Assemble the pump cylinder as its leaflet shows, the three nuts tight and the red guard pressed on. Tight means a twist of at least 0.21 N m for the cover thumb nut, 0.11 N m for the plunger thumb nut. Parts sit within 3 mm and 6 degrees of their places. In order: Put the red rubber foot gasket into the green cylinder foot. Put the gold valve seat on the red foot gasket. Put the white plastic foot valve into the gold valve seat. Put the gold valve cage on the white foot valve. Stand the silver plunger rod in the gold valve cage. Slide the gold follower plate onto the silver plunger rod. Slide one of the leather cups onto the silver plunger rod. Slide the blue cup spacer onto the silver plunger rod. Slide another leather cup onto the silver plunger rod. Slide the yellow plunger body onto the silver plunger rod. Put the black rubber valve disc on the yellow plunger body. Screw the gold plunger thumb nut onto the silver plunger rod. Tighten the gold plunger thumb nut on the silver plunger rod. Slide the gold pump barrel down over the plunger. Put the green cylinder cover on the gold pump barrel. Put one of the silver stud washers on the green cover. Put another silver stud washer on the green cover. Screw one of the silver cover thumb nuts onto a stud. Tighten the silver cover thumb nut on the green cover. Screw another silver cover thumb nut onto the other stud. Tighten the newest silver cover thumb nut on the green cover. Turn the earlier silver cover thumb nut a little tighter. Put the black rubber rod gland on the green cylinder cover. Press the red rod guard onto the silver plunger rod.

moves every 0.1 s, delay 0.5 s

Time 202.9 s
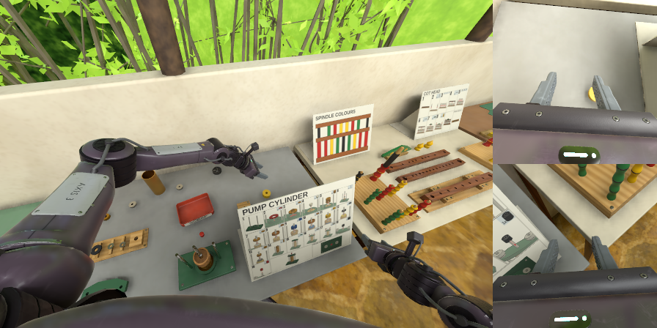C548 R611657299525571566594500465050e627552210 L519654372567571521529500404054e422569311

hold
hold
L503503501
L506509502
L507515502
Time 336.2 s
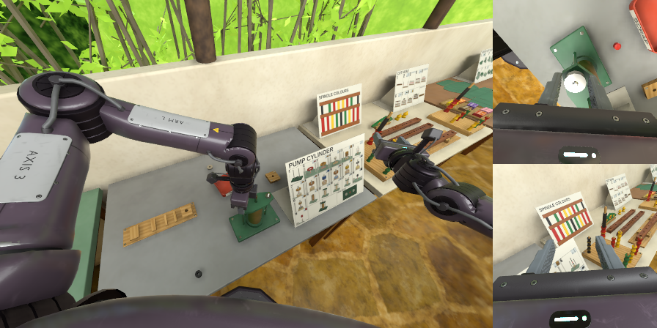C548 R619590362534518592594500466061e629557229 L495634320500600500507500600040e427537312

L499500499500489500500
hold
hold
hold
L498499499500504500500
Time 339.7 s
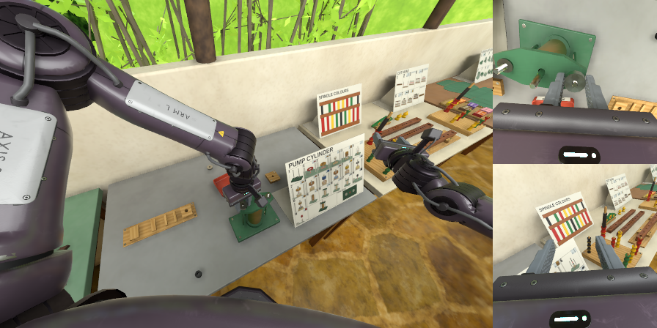C548 R618591362534518592594500466061e629557228 L495635320500600500412500452031e437517305

hold
hold
hold
L499500499500476500500
L499500499500452500500
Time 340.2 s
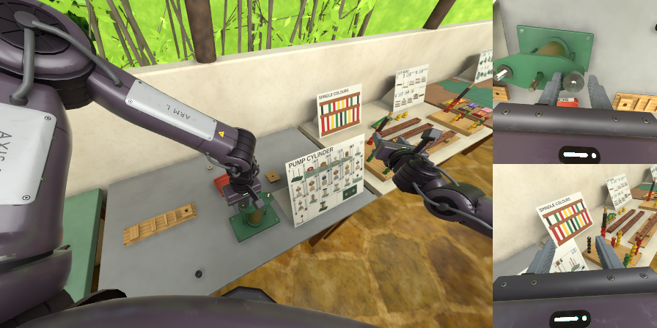C548 R619590362534518592594500466061e629557229 L495635320500600500411500455040e438517305

L499499500501444500500
L498499499501444500500
L498500499500444500500
L499500499500444500500
L500499499500444500500e495511504
L499499499500444499500
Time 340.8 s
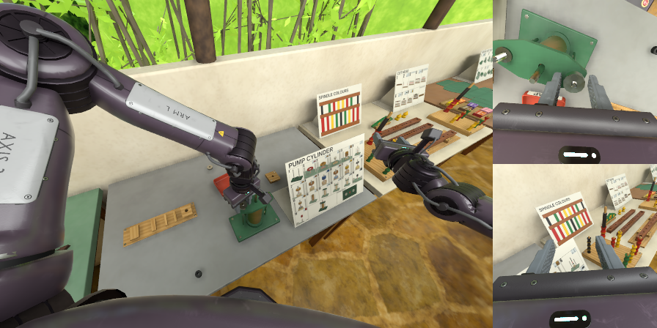C548 R619591362534518592594500466061e629557229 L495635320500600499433499426040e435520307

L499500499500443500500
L499500499500444500500
L499499499501444500500
L499499499500444500500e498511503
L499500499500444500500
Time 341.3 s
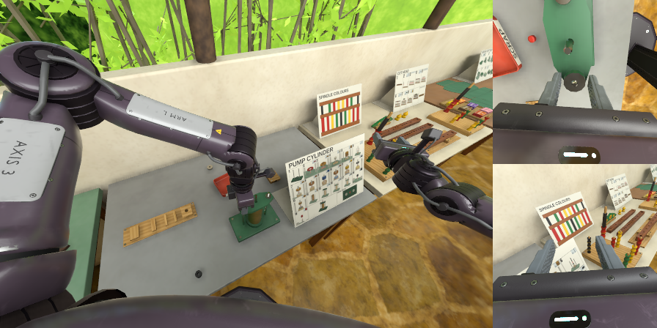C548 R619591362534518592594500466061e629557229 L495635320500600500534500406040e431528309

L499500499500443500500
L498500499500443500500e501500500
L498499499500444500500
L500499499500444500500e504497500
L499500499500444500500
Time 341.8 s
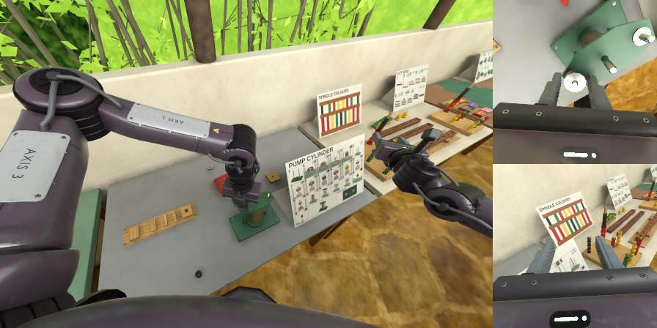C548 R619591362534518592594500466061e629557229 L495635320500600500599500487040e427535311

L499499499500444500500e501502501
L499499499500443499500e502498500
L499499499500444500500
L498500498500444500500e502500500
L498500499500444500500e502498500
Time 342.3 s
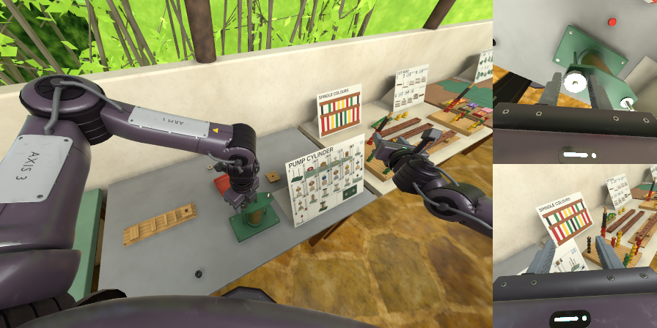C548 R619591362534518592594500466061e629557229 L495635320500600500557500582040e427537312

L499499499500447500480
L499500499500468499500
L499500499500489499500
L499499499
hold
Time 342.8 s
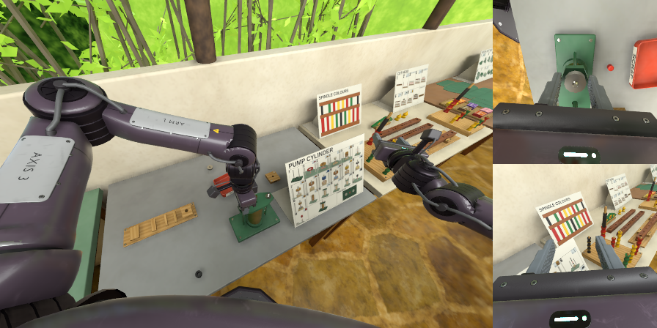C548 R619591362534518592594500466061e629557229 L495635320500600500454500589040e427538312

hold
L499499499500505500500
L499499499500525500500e505492499
L499499499500546500500
L499499499500554500500
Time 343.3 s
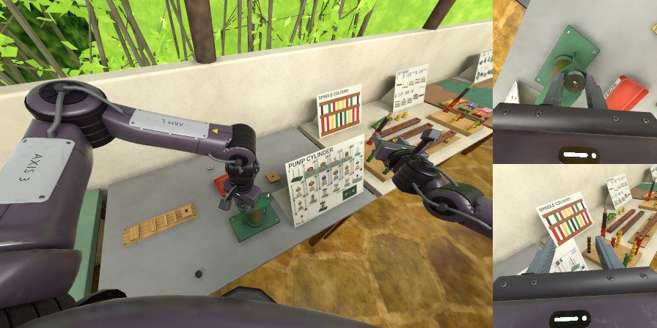C548 R619591362534518592594500466061e629557229 L495635320500600500416500555031e426540312

L499499499500556500500e507487498
L499499499500557500500
L499499499501556500500
L499499498501556500500e508486497
L499499498501557500500
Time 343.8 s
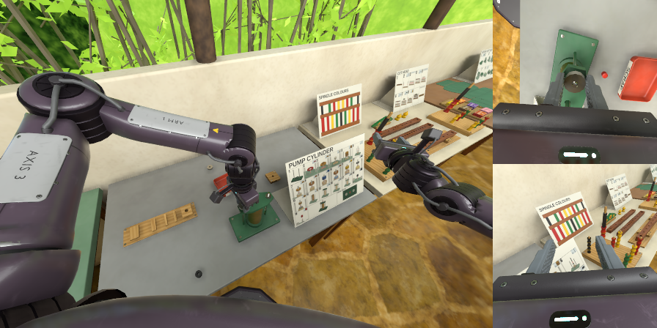C548 R619591362534518592594500466061e629557229 L495635320500600500451500587031e427537312

L499499498501557500500
L499499498501556500500e510486495
L499499498501556500500
L499499498500557500500
L498499498500557500500e510486495
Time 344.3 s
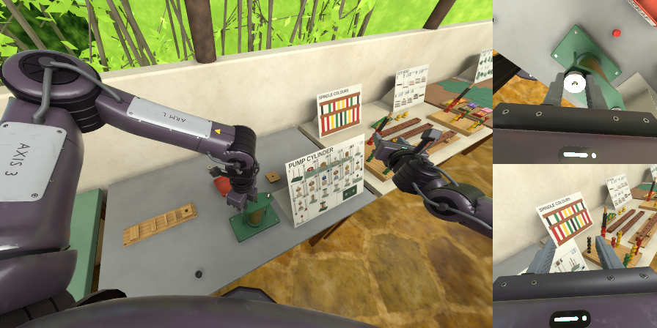C548 R619591362534518592594500466061e629557228 L495635320500600500555500584031e430530310

L498499498500556500500
L498499498500556500500e505495498
L498499498500557500500e500502501
L498499498500556500500e501501501
L498499498500556500500e500502501
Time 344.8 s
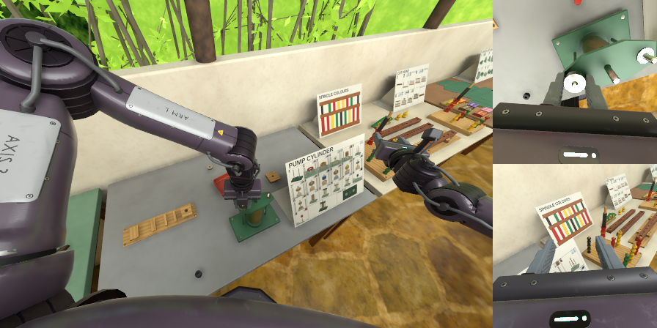C548 R619590362534518592594500466061e629557228 L495635320500600500599500490031e434522307

L498499498500557500500
L498499498500557500500e501500500
L498500498500556500500e501501501
L498500498500556500500e501503502
L498500498500556500500e500503502
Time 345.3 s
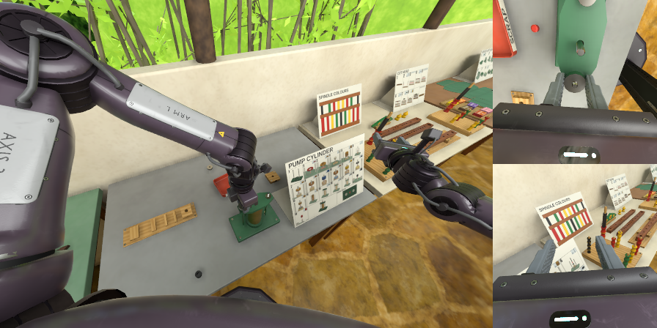C548 R618591362534518592594500466061e629557228 L495635320500600500537500407031e436519306

L498500499500552500514e501502501
L498499499500532500509
L498499499500511500500
hold
hold
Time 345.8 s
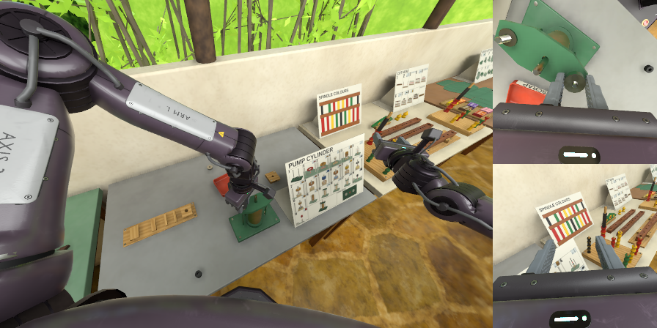C548 R618591362534518592594500466061e629557228 L495635320500600500435500424031e436519306

hold
hold
hold
L499500499500476500500
L499500499500452500500
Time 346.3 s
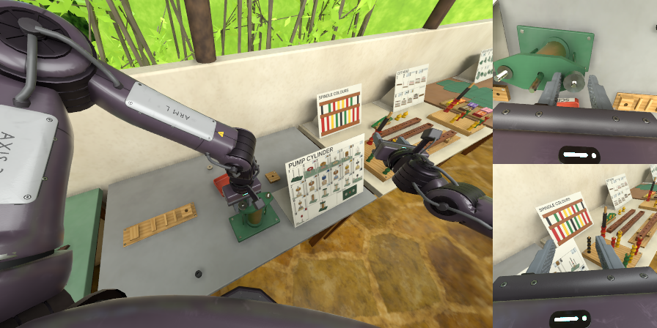C548 R619591362534518592594500466061e629557229 L494635320500600500410500456040e436518306

L498500499500444500500
L498499499500443500500
L499499499500444500500
L499500499501444500500
L499500499501444500500e496512504
L499499499500444500500
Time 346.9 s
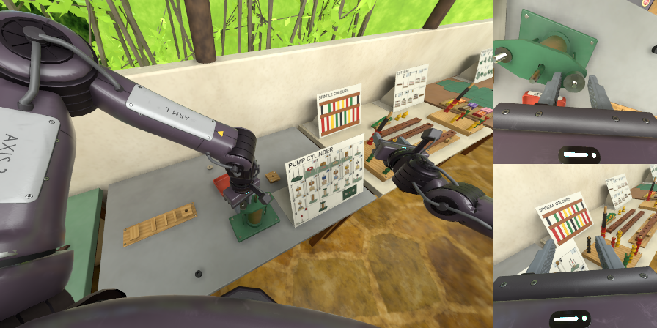C548 R619591362534518592594500466061e629557229 L495635320500600500432500426040e434521307

L499499499500443500500
L499500499500444500500
L499500499500444500500e497512503
L499500499500443500500
L499499499500444500500
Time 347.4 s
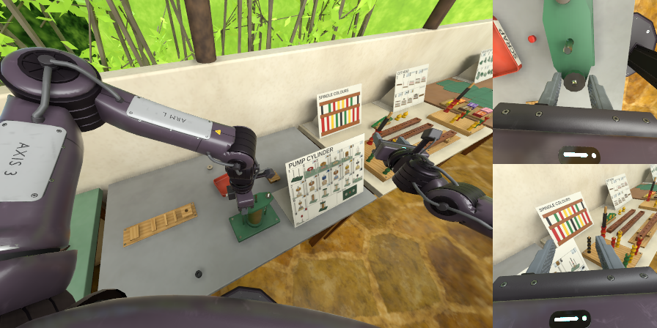C548 R619591362534518592594500466061e629557229 L495635320500600500534500406040e430529310

L499499499500444500500e500503501
L499500499500443500500e502498500
L499499499501444500500e502497500
L499500498500444500500e502499500
L499500499500444500500e501502501
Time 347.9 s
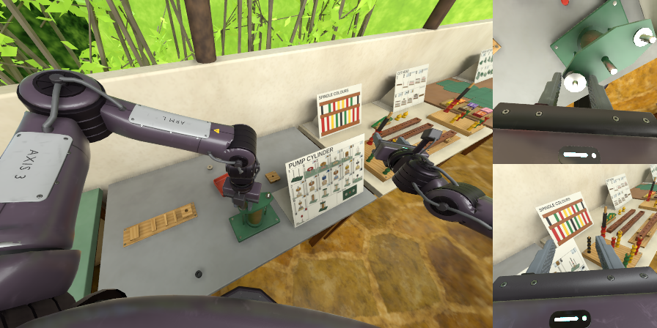C548 R619591362534518592594500466061e629557229 L495635320500600500599500487040e427537312

L498499499500444500500e502499500
L498499499500443500500
L499500499500443500500e501502501
L499500499500444499500e502498500
L499499499500444499500
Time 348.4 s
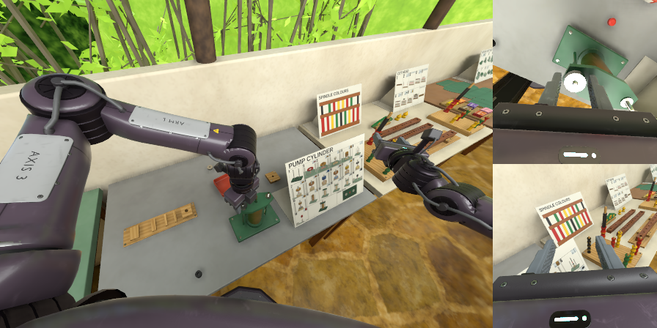C548 R619591362534518592594500466061e629557229 L495635320500600500557500582040e427537312

L499499499500447500480e501505501
L499499499500468500500
L499499499500490500500
hold
hold
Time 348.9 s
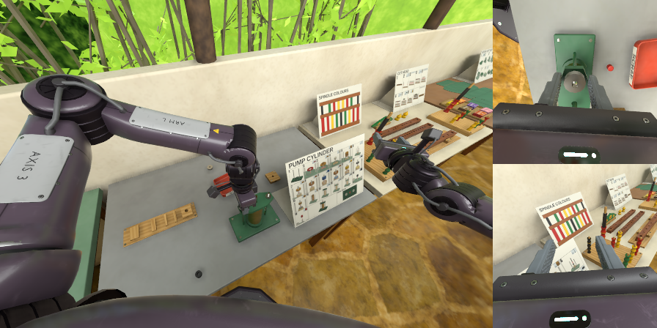C548 R619591362534518592594500466061e629557229 L495635320500600500454500589040e427538312

hold
L499500499500504500500
L499500499500524500500
L499500499500545500500e505489499
L499500499500553500500
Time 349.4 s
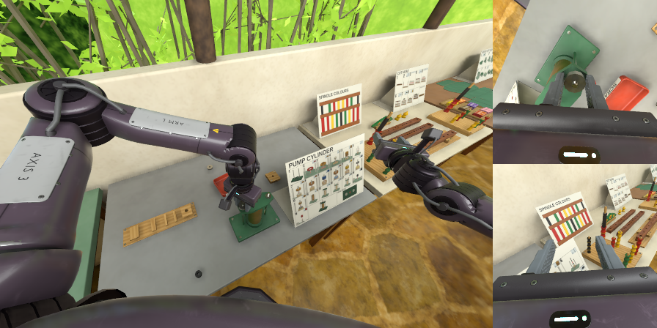C548 R619590362534518592594500466061e629557229 L495635320500600500417500555031e426539312

L499500499500555500500
L499500499500555500500e507486497
L499500499500555500500
L499500498500555500500
L499500498500556500500e508488497
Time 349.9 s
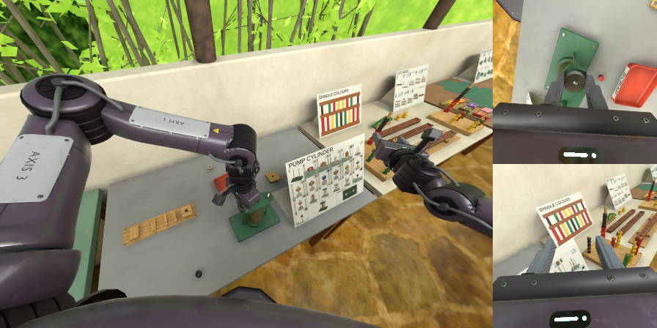C548 R619591362534518592594500466061e629557229 L495635320500600500442500581031e427537312

L499500498500556500500
L499500498500555500500
L499500498500555500500e511486496
L499500498500555500500
L498500498500555500500
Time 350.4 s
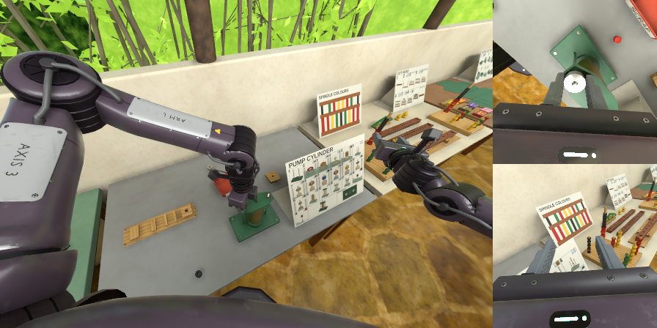C548 R619591362534518592594500466061e629557229 L495635320500600500542500591031e430530310

L498500498501555500500
L498500498501555500500e506495498
L498500498500555500500e502500500
L498500498500555500500e502501500
L498500498500552500515e499505502
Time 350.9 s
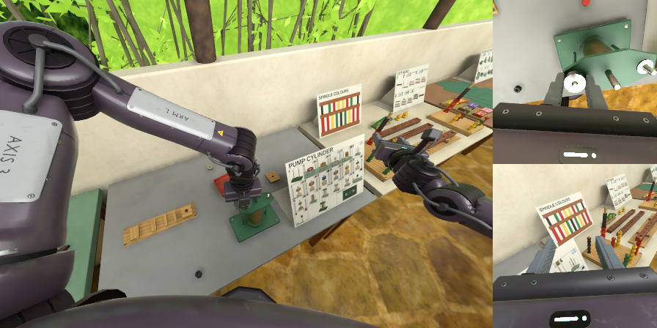C548 R619591362534518592594500466061e629557229 L495635320500600500600500507031e434522308

L498500498500532500509
L498500498500510500500
hold
hold
hold
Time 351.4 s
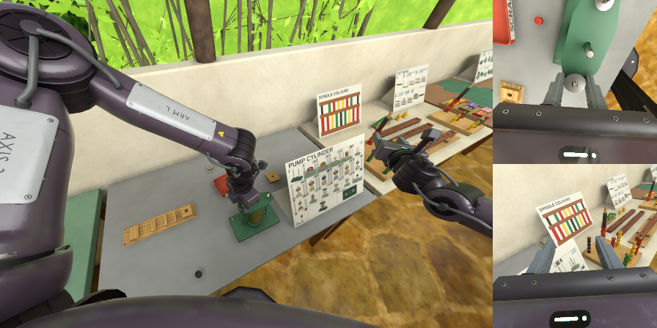C548 R618591362534518592594500466061e629557229 L495635320500600500554500416031e436519306

hold
hold
L499492499
L498485499
L498483499500499500500
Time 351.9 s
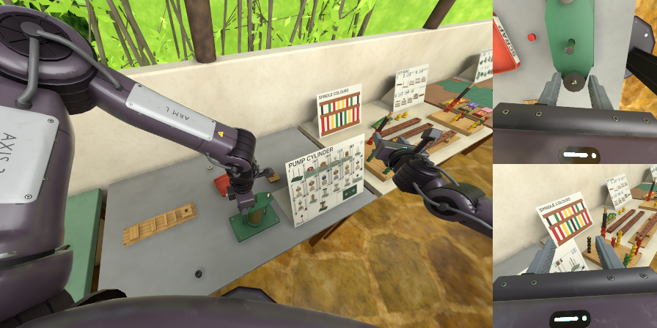C548 R619590362534518592594500466061e629557229 L495635320500600500528500404040e436519306

L499483499500496500500
L499486500500489500500
L498489500500481500500
L496488503500473500500
L493487506500467500500
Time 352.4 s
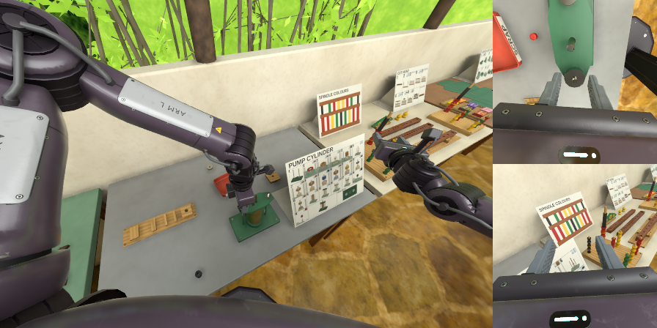C548 R619591362534518592594500466061e629557229 L494631320500600500528500404040e435518305

L490491509500464500500
L487497512500462500500
L486503513500461500500
L486508513500462500500
L486510512500462500500e493511504
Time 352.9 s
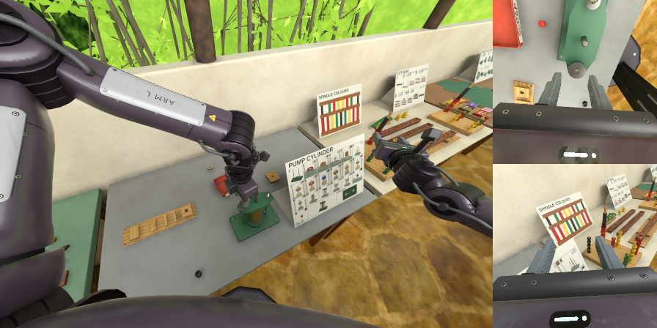C548 R619591362534518592594500466061e629557229 L494624321500600500560500420040e431516304

L486512511500462500500
L486514511500462500500
L485516511500462500505
L486517511501462500500
L487520509501462500500
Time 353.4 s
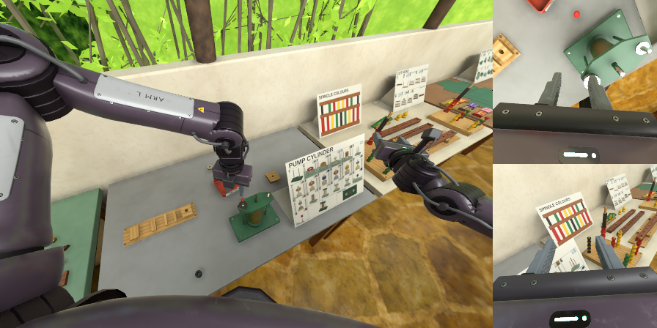C548 R619590362534518592594500466061e629557229 L487625329500600500598500481040e424522305

L488523508500462500500e497519505
L488525507500462500500e499519505
L490528506500462500500
L492531505500462500500
L494532503500466500500
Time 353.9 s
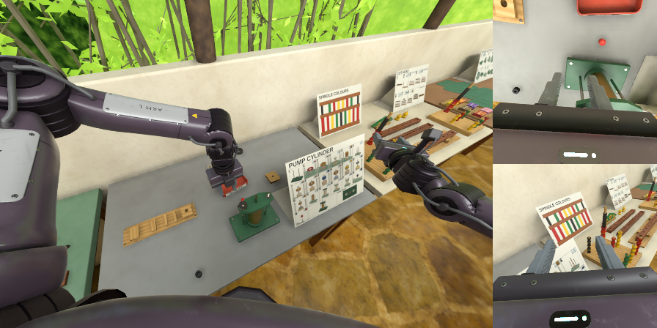C548 R619591362534518592594500466061e629557228 L480634335500600500585500553042e419531307

L495530502501471500500
L497523501501478500500
L499515499500486500500
L500507499500494500500
L499502499
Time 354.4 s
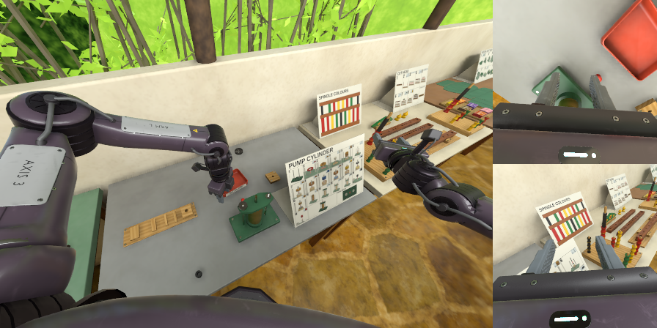C548 R619591362534518592594500466061e629557229 L475650339500600499528501596045e416543310

hold
hold
hold
B506503495
B517508487
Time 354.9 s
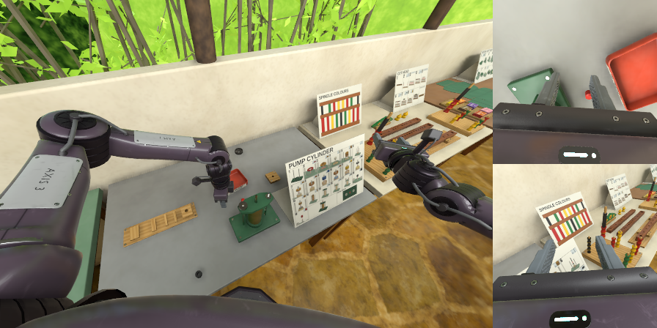C548 R619591362534518592594500466061e629557228 L474660340500600500498500600045e417552311

B528512480
R497501505500500500500 B535515475
B537516474
B533515476
B525511481
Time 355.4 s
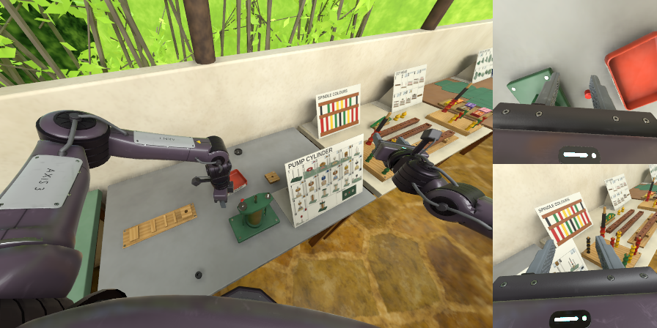C547 R619591362534517593594500466061e629557230 L474659341499600500499500600045e417552311

B514506489
hold
hold
hold
hold
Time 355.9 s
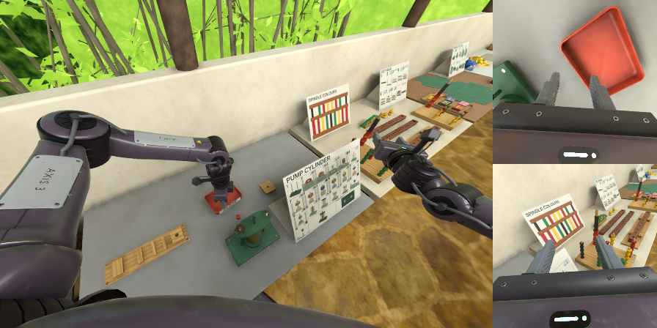C548 R619591362534518592594500466061e630557226 L474660339500600499499501600045e418552307

hold
hold
hold
hold
hold
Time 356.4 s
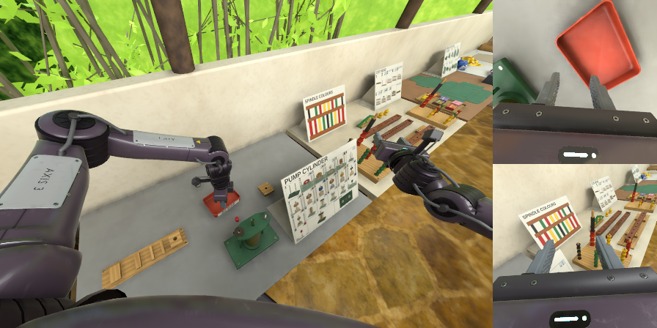C548 R619590362534517593594500466061e629557229 L474659340499600500499500600045e417552312

hold
L495501504500497500500
L489502509500493500500
L482503515500488500500
L477503522500483500500
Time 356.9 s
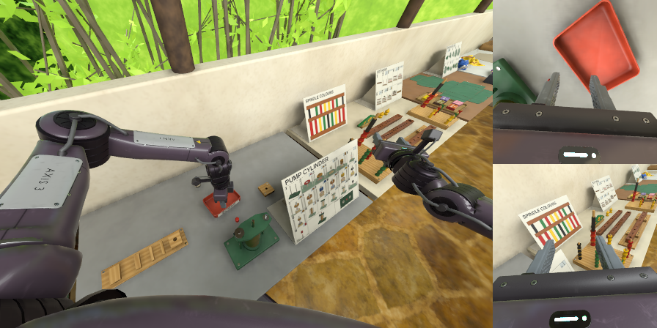C548 R619591362534517593594500466061e629557228 L474660340500600500499500600045e417552311

L471504528500478499500
L467505532500475499500
L466506535501474500500
L467508536501473500500
L469510536500472500500
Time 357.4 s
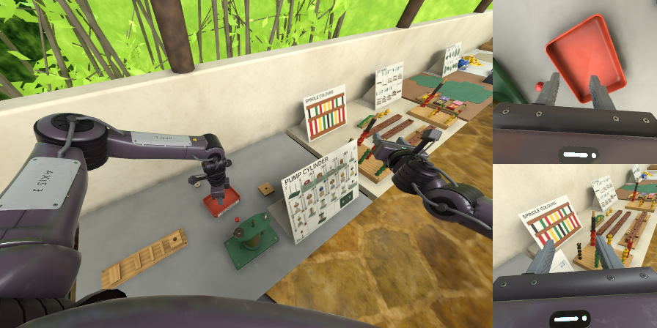C548 R619591362534517593594500466061e629557229 L469661345499600500485500599045e415553310

L470510535500473500500
L474509530501476500500
L478509525501480500500
L484507518501486500500
L490503511501491500500
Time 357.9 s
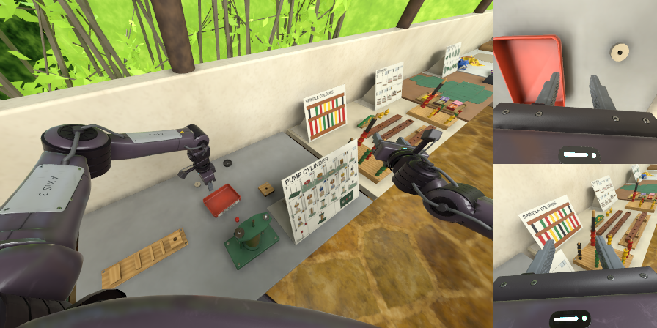C548 R619591362534517593594500466061e629557228 L451665365500600499439501579045e414559310

L495500504501495501500
hold
L499499498500500500500
hold
hold
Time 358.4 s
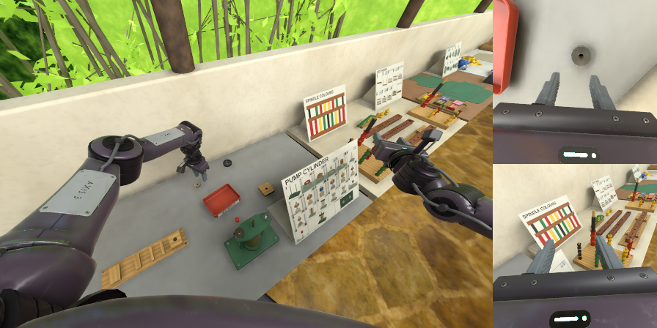C548 R619591362534517592594500466061e629557228 L440670379501600500414501551045e426568312

hold
hold
L498499496
hold
L499499497
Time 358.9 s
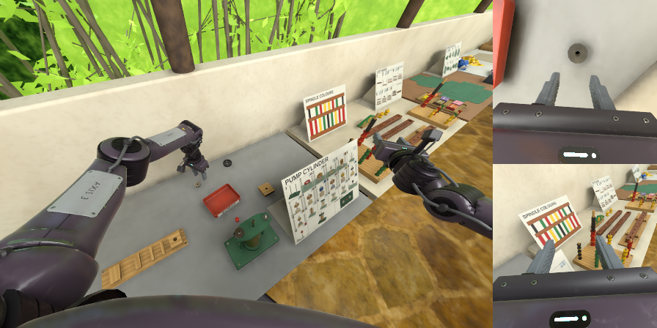C548 R619591362534517593594500466061e629557228 L439670380500600500413500549045e429569312

L500499497
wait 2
L497501494
L494504490
L490507485
L489509483e482498494
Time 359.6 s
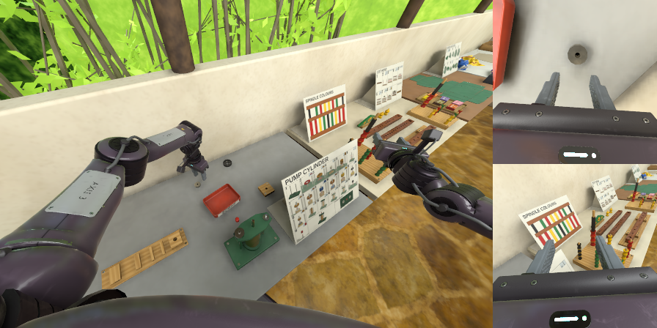C548 R619591362534517593594500466061e629557228 L439670380500600500413500549045e428569312

L492511487
L495511492
L498511496
L499510498
hold
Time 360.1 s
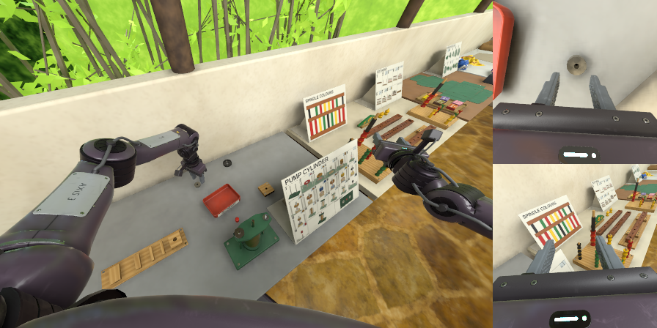C548 R619591362534517593594500466061e629557228 L436673376500600500413500549045e422569311

hold
L499499498
hold
hold
hold
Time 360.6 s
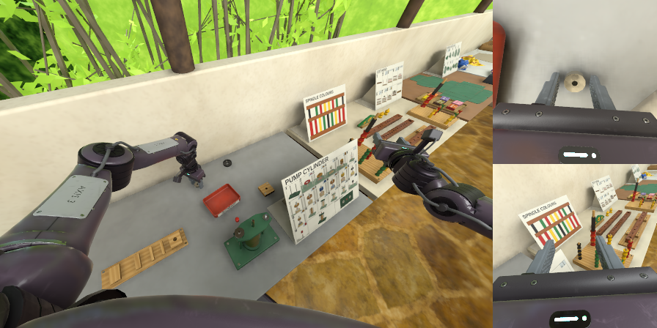C548 R619591362534517593594500466061e629557228 L435679373500600500413500549045e420571310

L500500499
hold
L500499499
hold
hold
hold
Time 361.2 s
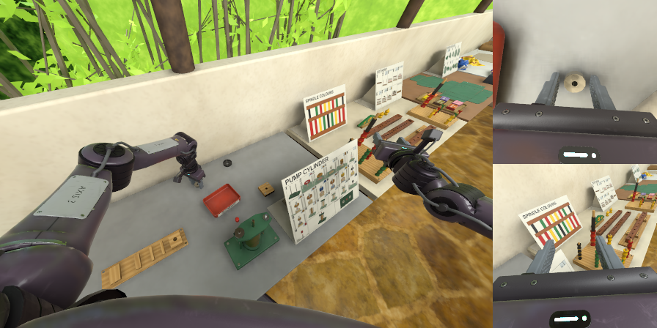C548 R619591362534517593594500466061e629557228 L435679373500600500413500549045e420571310

L499499498500500500475
hold
hold
hold
hold
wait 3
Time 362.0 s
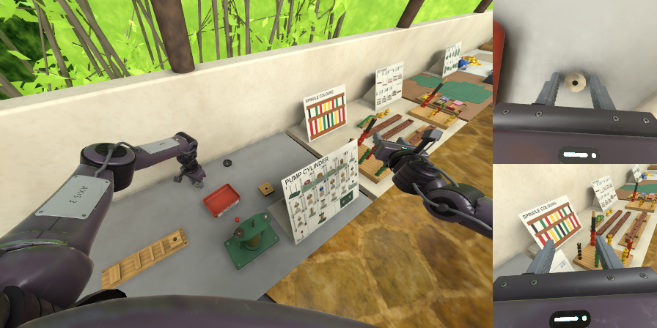C548 R619591362534517593594500466061e629557228 L435679373500600500413500549045e421571310

L499496498
L499490498
L503485496
L511483491
L520480485
L528475480500499500500
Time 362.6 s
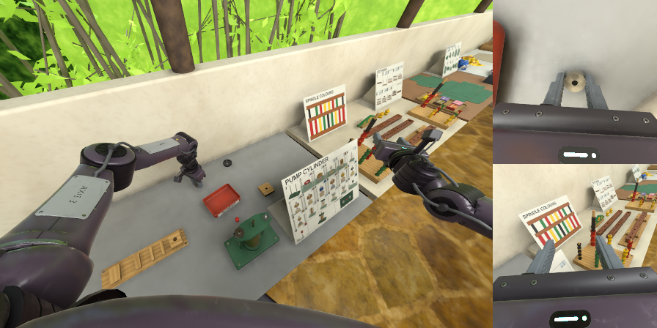C548 R619591362534517593594500466061e629557228 L435679373500600500413500549031e421571310

L533472476
L536471474500499500500e496486500
L538472474e501486501
L538473473499499499500e505490504
L538474473499499499500e508491505
